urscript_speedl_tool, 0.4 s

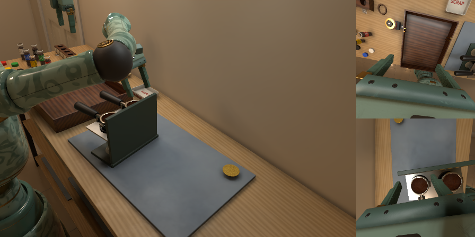R -117 460 846, 33 92 -21, -57 1 -82, 76. L -453 357 1184, -1 100 0, 65 1 -76, 110. Base. Camera 694, 2 56 83, 100 -4 0

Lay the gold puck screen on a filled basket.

speedl(in_tool([0.194, -0.025, 0.088, 0.21, 0.17, -0.46]), a=5) # right
rq_move(78) # right
speedl(in_tool([0.000, 0.000, 0.000, 0.00, 0.00, 0.00]), a=5) # left
rq_move(0) # left
set_base([0.000, 0.000, 0.000])
